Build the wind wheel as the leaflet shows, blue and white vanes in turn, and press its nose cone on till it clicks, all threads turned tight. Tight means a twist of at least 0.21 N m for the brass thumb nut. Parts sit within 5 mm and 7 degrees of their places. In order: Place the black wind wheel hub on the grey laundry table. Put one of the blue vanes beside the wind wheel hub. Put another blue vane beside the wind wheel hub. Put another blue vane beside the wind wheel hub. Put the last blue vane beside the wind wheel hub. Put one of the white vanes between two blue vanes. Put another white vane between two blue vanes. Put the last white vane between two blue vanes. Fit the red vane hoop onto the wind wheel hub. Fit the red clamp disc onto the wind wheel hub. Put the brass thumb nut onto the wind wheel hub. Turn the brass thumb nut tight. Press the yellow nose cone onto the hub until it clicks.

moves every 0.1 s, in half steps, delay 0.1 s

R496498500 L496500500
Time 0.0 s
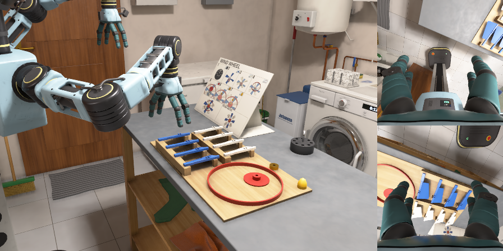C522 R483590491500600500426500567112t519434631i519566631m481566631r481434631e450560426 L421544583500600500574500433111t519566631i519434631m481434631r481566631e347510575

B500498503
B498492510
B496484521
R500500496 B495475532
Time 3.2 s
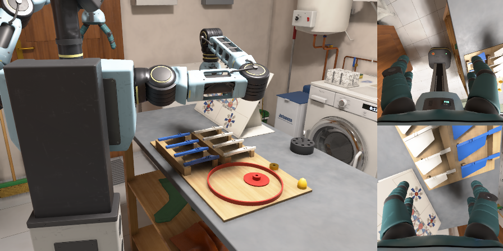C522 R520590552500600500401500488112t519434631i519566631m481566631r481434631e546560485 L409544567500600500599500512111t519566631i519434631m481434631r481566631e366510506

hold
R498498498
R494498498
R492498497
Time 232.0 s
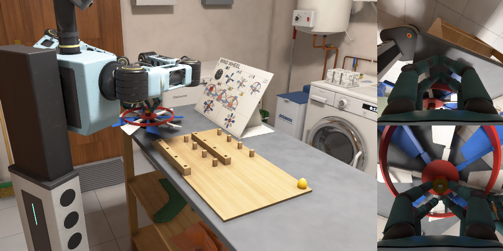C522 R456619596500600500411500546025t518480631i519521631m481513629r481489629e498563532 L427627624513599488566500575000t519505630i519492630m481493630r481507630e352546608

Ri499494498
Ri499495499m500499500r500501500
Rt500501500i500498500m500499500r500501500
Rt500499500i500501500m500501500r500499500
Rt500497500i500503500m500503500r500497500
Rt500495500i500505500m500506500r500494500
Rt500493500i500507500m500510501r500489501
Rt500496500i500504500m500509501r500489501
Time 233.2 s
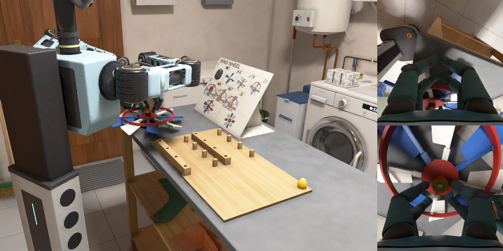C522 R456619596500600500411500546039t518473631i519527631m481525631r481475631e498563532 L427627624513599489566500575000t519505630i519492630m481493630r481507630e352546608

R492500499500440500500m500501500
R486498501500408500500
R480498499500380500500m500501500
R478498497502362500500
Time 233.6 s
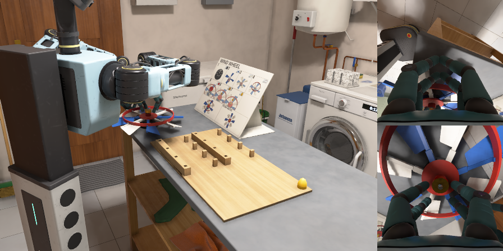C522 R455619597500600500403500523039t518473631i519527631m481526631r481474631e497563533 L427627624513599489566500575000t519505630i519492630m481493630r481507630e352546608

R479498491502354500500
R479498487500348500500
R481498483500348500500
R483498479500346500500
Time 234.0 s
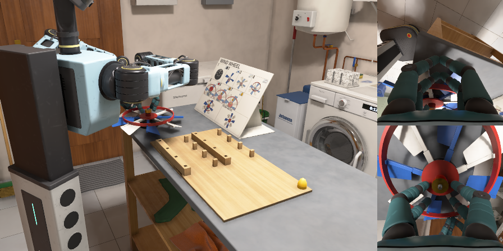C522 R451619596500600500413500450039t518473631i519527631m481527631r481474631e496563533 L427627624513599488566500575000t519505630i519492630m481493630r481507630e352546608

R488498475500346500500
R492500473500346500500
R498500474500346500500
R504500474500346500500
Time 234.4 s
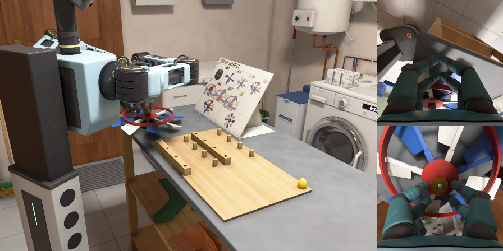C522 R449619593500600500478500403039t518473631i519527631m481527631r481474631e497562533 L427627624513598488566500575000t519505630i519492630m481493630r481507630e352546608

R508498474500346500500
R514498475500346500500
R517498479500346500500
R519500481500346500500
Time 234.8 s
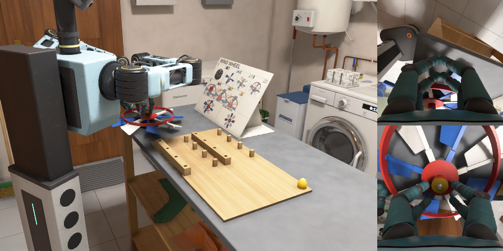C522 R449619590500600500547500412039t518473631i519527631m481527631r481474631e499562531 L427627624513598488566500575000t519505630i519492630m481493630r481507630e352546608

R523500487500348500500 Lt500499500
R523500491500346500500
R524500496500346500500
R524498502500346500500 Lt500498499
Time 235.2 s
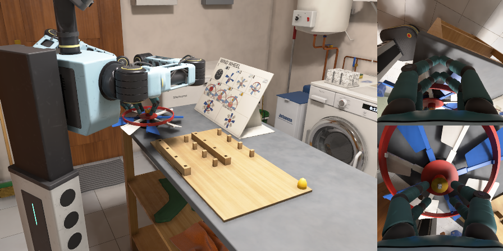C522 R453619587500600500599500485039t518473631i519527631m481527631r481474631e502562529 L427627624513599488566500575000t519505630i519492630m481493630r481507630e352546608

R522498505500346500500
R521498511500346500500
R517500515500346500500
R513500517500346500500
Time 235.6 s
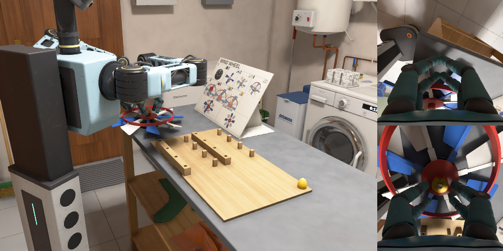C522 R456619588500600500578500562039t518473631i519527631m481527631r481474631e503561528 L427627624513599489566500575000t519505630i519492630m481493630r481507630e352546608

R509500519500352500500
R505498518500360500500
R501498516500384500500
R499498512502412500500
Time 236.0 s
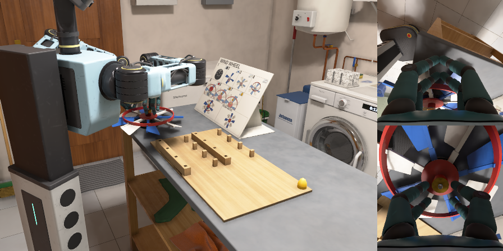C522 R458619591500600500510500599039t518473631i519527631m481527631r481474631e502561529 L427627624513599489566500575000t519505630i519492630m481493630r481507630e352546608

R500498506502446500500
hold
R500498498500488500500
R500500498
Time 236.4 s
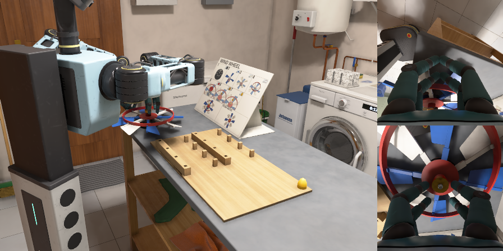C522 R458619593500600500472500596039t518473631i519527631m481527631r481474631e501561530 L427627624513599489566500575000t519505630i519492630m481493630r481507630e352546608

hold
hold
Rt500505500i500494500m500495500r500504501
hold
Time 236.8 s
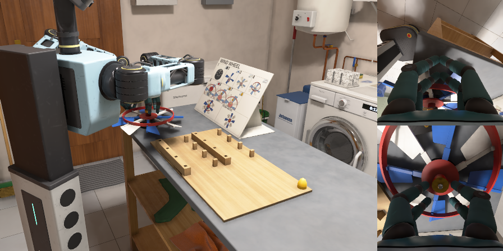C522 R458619593500600500470500595039t518473631i519527631m481527631r481474631e501561530 L427627624513599489566500575000t519505630i519492630m481493630r481507630e352546608

Rt500505500i500494500m500495500r500504500
Rt500505500i500495500m500495500r500505500
Rt500503499i500494498m500496499r500505498
Rt500509497i500484494m500486495r500515495 Lm500504499
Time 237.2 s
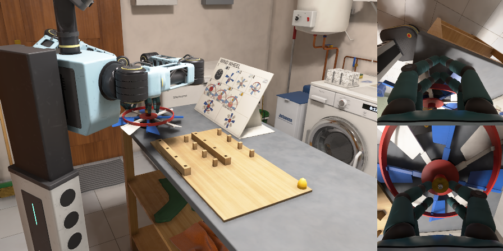C522 R458619593500600500470500595027t518479631i519522632m481521631r481479631e501561530 L427627624513599488566500575000t519505630i519492630m481493630r481507630e352546608

Rt500514494i500476490m500479491r500522491
R500498496500504500500
R500496494500510500500t500514495i500477491m500488495r500512495 Lr500496499
R501496490500534500500t500512496i500479492m500495499r500505499
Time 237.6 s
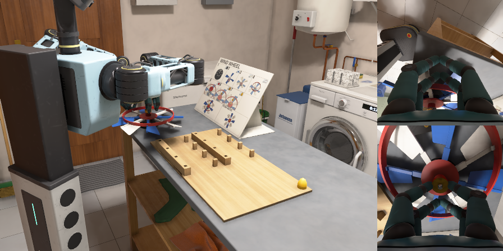C522 R458619593500600500471500596023t518481630i519520631m481506626r481494626e501561530 L427627624513599488566500575000t519505630i519492630m481494630r481507630e352546608

R501496486500562500500t501511497i500481493m500497500r500503500
R501498480500598500500t501510497i500482494m500498500r500501500
R498498476500626500500t500509498i500484495m500499500r500500499
R494498476500644500500t500507498i500487496m500502501r500498501
